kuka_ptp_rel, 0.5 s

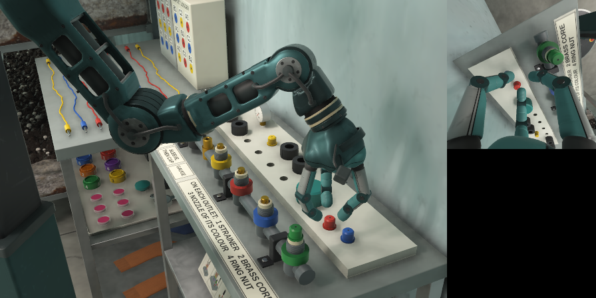R joints 81 26 92 -15 -82 -159, 132 -491 974, 0 0 -100, 25 97 0, 30, tips 0 -23 153, 20 12 152, -20 12 152. Torso joints 766. Base. Camera -560 -566 1468, 82 30 -48, 32 -95 -5

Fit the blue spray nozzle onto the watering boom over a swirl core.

PTP_REL {A1 -3.58, A2 4.29, A3 -16.60, A4 -3.43, A5 10.23, A6 7.43}
GRIP(29.5)
